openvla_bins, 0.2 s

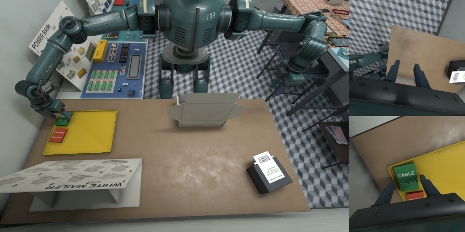R -568 4 777, -4 50 86, 100 6 1, 68. L 458 -122 707, -5 51 86, 3 86 -51, 38. Base. Camera 726, 4 -51 -86

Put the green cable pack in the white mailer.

129 131 133 128 129 128 146 128 128 128 128 128 128 87 128 128 128
